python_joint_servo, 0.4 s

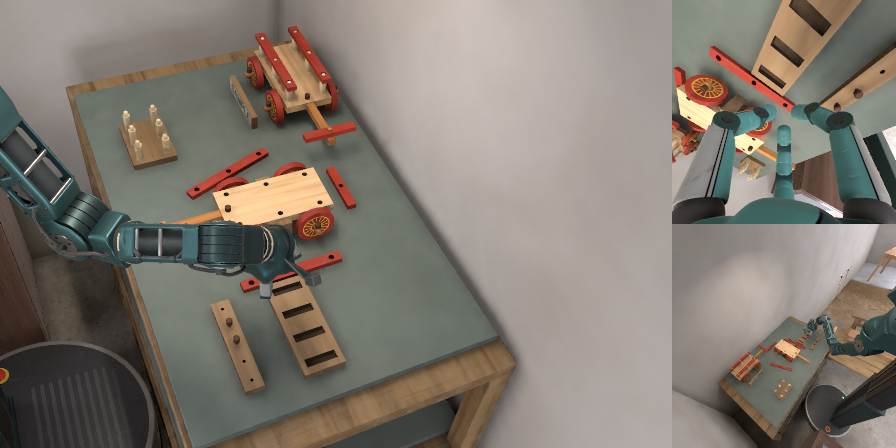R joints 41 25 89 44 -85 146, 503 -208 941, 13 29 -95, -98 -9 -16, 21, tips 0 -19 153, 16 9 152, -16 9 152. Torso joints 737. Base. Camera 235 -985 2040, 29 58 -76, 92 -37 7
arm.servo_j([0.717, 0.433, 1.546, 0.768, -1.483, 2.552])
arm.gripper.move(0.021)
arm.move_thumb(0.000, -0.019, 0.153)
arm.move_index(0.016, 0.009, 0.152)
arm.move_middle(-0.016, 0.009, 0.152)
torso.move(0.737)
base.move(0.000, 0.000, 0.000)

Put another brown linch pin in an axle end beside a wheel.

arm.servo_j([0.914, 0.301, 1.626, 0.745, -1.437, 2.522])
arm.move_thumb(0.000, -0.020, 0.153)
arm.move_index(0.016, 0.010, 0.152)
